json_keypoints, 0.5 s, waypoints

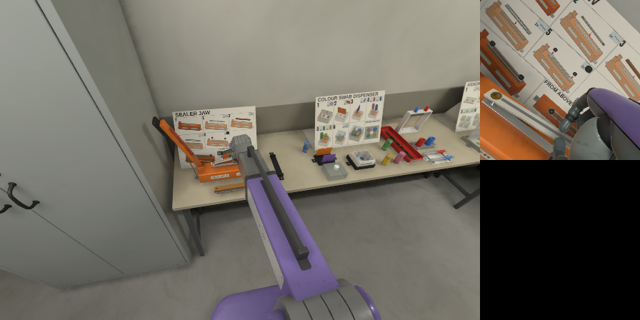R 740 63 108, 0 0 -100, 100 0 0, 0, tips 18 36 103, 19 60 105, 7 33 73, -8 29 66, -17 31 59. Base. Head -10 47. Camera 35 157 867, 67 -12 -73, -17 -98 0
{"arm": {"points": [740.8, 62.6, 228.3, 730.4, 63.0, 108.3, 750.4, 63.1, 108.3], "thumb": [17.5, 35.9, 103.3], "index": [18.5, 60.3, 104.8], "middle": [6.7, 33.0, 72.8], "ring": [-8.2, 28.9, 65.7], "little": [-17.2, 30.6, 58.6]}, "base": [0.0, 0.0, 0.000], "head": [-0.175, 0.822]}

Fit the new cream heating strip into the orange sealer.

{"arm": {"points": [739.0, 50.0, 224.9, 728.5, 62.2, 105.6, 749.1, 62.2, 105.5], "thumb": [17.4, 37.2, 102.0], "index": [19.6, 56.1, 102.0], "middle": [6.6, 33.1, 72.9], "ring": [-8.3, 29.0, 64.6], "little": [-16.2, 30.7, 60.2]}}
